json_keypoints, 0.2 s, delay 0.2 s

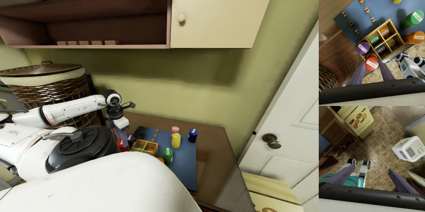R 303 -218 392, 0 0 -100, 0 -100 0, 128. L 100 534 139, 0 0 -100, 38 -93 0, 49. Base. Head 65 29. Camera 108 83 582, 37 79 -48, 91 -42 0
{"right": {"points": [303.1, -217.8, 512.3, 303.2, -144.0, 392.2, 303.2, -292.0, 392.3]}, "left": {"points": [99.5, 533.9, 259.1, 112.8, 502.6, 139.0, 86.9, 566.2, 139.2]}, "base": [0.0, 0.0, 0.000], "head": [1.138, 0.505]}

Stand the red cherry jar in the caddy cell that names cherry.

{"right": {"points": [303.1, -218.2, 512.2, 303.2, -144.3, 392.2, 303.1, -292.3, 392.2]}, "left": {"points": [99.3, 533.3, 227.2, 111.2, 505.9, 107.1, 88.3, 561.8, 107.2]}, "head": [1.135, 0.505]}
